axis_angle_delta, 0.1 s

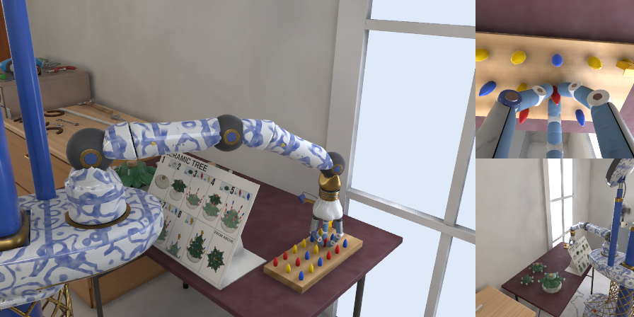R 697 -92 784, 0 0 -100, 100 -5 0, 10, tips 0 -12 147, 12 7 147, -13 7 147. Base. Camera -10 -1055 1514, 37 85 -37, 92 -39 1

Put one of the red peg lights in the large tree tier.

position: 0.0 0.0 2.1; gripper: 0.0; thumb: 0.0 0.7 -0.4; index: -0.9 -0.5 -0.5; middle: 0.7 -0.4 -0.4
base: 0.0 0.0 0.0
